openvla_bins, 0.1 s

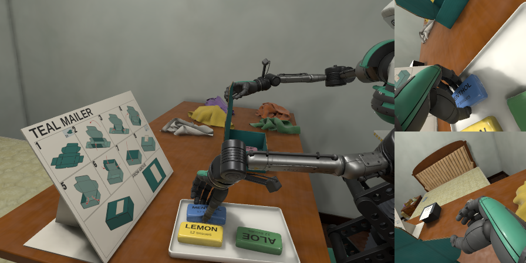R 154 -156 1207, -54 61 -58, -82 -23 53, 31, tips 15 24 124, 21 70 125, 4 70 125, -13 70 122, -27 72 110. L 23 200 695, -36 88 32, -8 31 -95, 41, tips 15 -18 125, 21 -74 125, 4 -75 126, -13 -71 122, -28 -72 109. Base. Camera 434, 5 -95 -32

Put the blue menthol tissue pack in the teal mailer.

128 128 128 128 128 128 82 128 128 128 128 128 128 128 128 128 128 128 128 128 128 128 128 128 128 128 128 128 94 128 128 128 128 128 128 128 128 128 128 128 128 128 128 128 128 128 128
